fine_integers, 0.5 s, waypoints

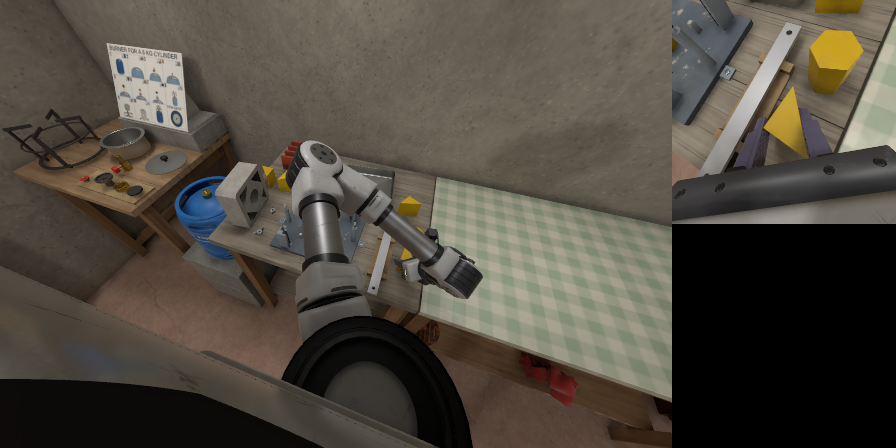R 624 -67 834, 52 38 -76, 59 -81 0, 37. Base. Camera 241 24 1431, 59 20 -79, 32 -95 0
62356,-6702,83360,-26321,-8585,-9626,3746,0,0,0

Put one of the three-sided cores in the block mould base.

62843,-5301,87992,-26265,-8687,-9600,0,0,0,0
